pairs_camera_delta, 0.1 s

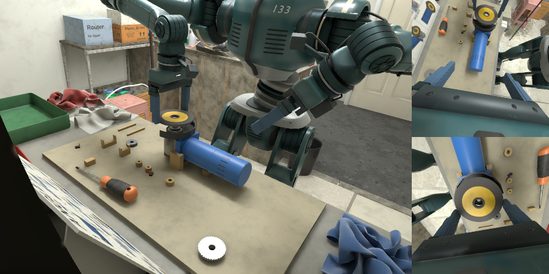R -93 -65 740, -7 88 47, -62 33 -71, 96. L 136 -39 563, -56 45 70, 62 -33 71, 110. Base. Camera 438, 7 -88 -47

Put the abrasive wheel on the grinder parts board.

R: position x=-18 y=-22 z=+7 rotation rx=+0.0 ry=+0.0 rz=-0.1 grip=-10 | L: position x=+0 y=+0 z=+0 | base forward=+0 left=+0 turn_left=+0.0
